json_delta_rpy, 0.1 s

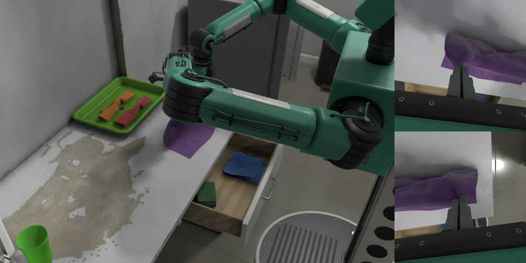R 607 -113 880, -1 -1 -100, -2 -100 1, 2. L 612 72 881, 0 0 -100, 0 -100 0, 2. Base. Camera 124 1059 1692, 31 -72 -62, -92 -40 1

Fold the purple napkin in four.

{"right": {"position": {"x": 4.5, "y": -0.3, "z": -3.7}, "grip": 0.03}, "left": {"position": {"x": 4.1, "y": -0.6, "z": -3.9}, "grip": 0.03}}
